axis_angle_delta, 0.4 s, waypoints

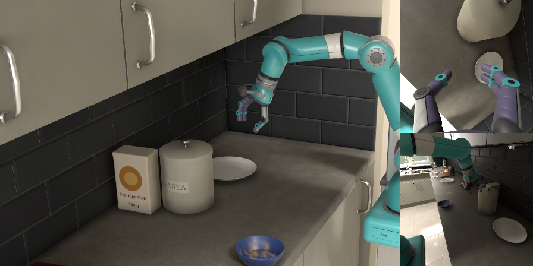R 152 -450 254, 9 -37 -92, -39 -87 31, 49, tips 0 -32 122, 10 31 123, -10 31 123. Camera 1725 308 846, -81 -48 -33, -49 87 -4

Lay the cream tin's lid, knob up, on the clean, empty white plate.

position: 2.7 -5.1 -0.8; rotation: -0.24 0.38 0.90 45.8; gripper: 5.0; thumb: 0.0 -0.1 0.0; index: 0.0 0.1 0.0; middle: 0.0 0.1 0.0
